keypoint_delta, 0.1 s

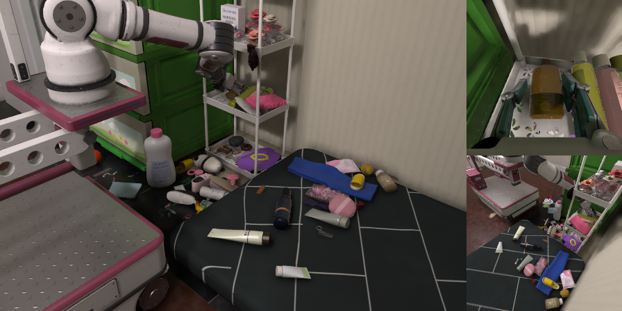R 10 665 1601, 44 64 63, 81 0 -58, 62. Camera 973, 0 52 85, 100 0 0

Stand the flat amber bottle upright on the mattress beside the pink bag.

R500500500500501499500501499
